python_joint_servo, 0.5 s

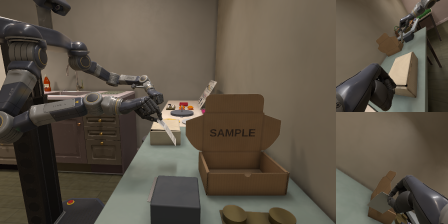R joints 81 36 -89 101 -14 -24 51, 599 -302 188, 73 -4 -68, 68 -5 73, 0, tips 16 43 122, 17 54 124, 7 45 63, -10 43 56, -22 42 51. L joints 60 67 -91 85 106 -43 -50, 550 159 137, 18 -27 -95, -52 79 -32, 0, tips 21 -44 80, 17 -48 125, 6 -43 74, -10 -40 66, -23 -39 60. Torso joints 602. Base. Camera 650 -968 357, -2 98 -21, 100 2 -1
right.servo_j([1.422, 0.636, -1.558, 1.769, -0.244, -0.417, 0.891])
right.gripper.move(0.000)
right.move_thumb(0.016, 0.043, 0.122)
right.move_index(0.017, 0.054, 0.124)
right.move_middle(0.007, 0.045, 0.063)
right.move_ring(-0.010, 0.043, 0.056)
right.move_little(-0.022, 0.042, 0.051)
left.servo_j([1.045, 1.164, -1.585, 1.475, 1.855, -0.744, -0.873])
left.gripper.move(0.000)
left.move_thumb(0.021, -0.044, 0.080)
left.move_index(0.017, -0.048, 0.125)
left.move_middle(0.006, -0.043, 0.074)
left.move_ring(-0.010, -0.040, 0.066)
left.move_little(-0.023, -0.039, 0.060)
torso.move(0.602)
base.move(0.000, 0.000, 0.000)

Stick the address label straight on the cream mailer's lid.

right.servo_j([1.068, 0.412, -1.418, 1.818, -0.533, -0.642, 0.933])
right.move_thumb(0.016, 0.048, 0.120)
right.move_index(0.017, 0.047, 0.121)
left.move_thumb(0.022, -0.045, 0.081)
left.move_index(0.017, -0.049, 0.125)
left.move_little(-0.022, -0.039, 0.060)
